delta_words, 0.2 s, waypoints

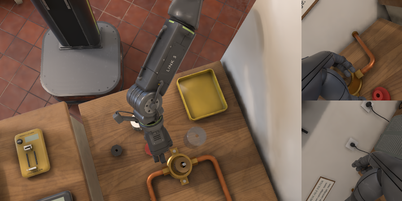R -362 516 146, 93 3 -35, -34 35 -87, 81, tips 13 -10 103, 18 89 104, 3 90 105, -11 90 102, -24 88 86. L 8 855 79, 1 100 -3, -37 3 93, 49, tips 13 -9 104, 20 -70 105, 5 -70 105, -8 -34 55, -18 -33 49. Base. Camera 960, 0 97 25, 100 0 0

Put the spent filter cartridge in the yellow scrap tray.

R right 0 L right 26 up 64 near 15 tipnear 6 ccw 4 tipleft 2 open 1t500501500i500500500m500500500r500499500l500500500 B500500500
